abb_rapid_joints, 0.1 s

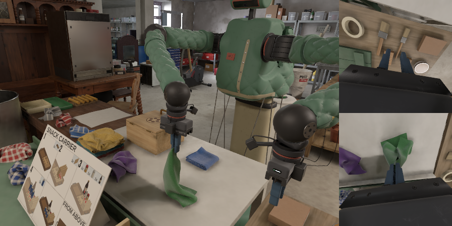R joints 97 -3 -115 69 -73 69 53, 834 249 205, 0 0 -100, -24 97 0, 3. L joints 101 66 -117 87 96 -73 -63, 798 612 213, 0 -1 -100, -99 -14 0, 28. Torso joints 786. Camera 1325 798 616, -60 -72 -35, -77 63 2
T_ROB_R: MoveAbsJ [97.3,-3.2,-115.1,68.6,-73.3,69.0,53.5], vmax, fine, tool0;
T_ROB_R: g_MoveTo 2.9;
T_ROB_L: MoveAbsJ [101.3,66.1,-116.8,86.5,95.6,-73.3,-63.3], vmax, fine, tool0;
T_ROB_L: g_MoveTo 27.7;
Set_torso [786.0];

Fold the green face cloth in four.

T_ROB_R: MoveAbsJ [95.5,-2.8,-115.4,66.1,-74.4,68.9,45.7], vmax, fine, tool0;
T_ROB_R: g_MoveTo 0.0;
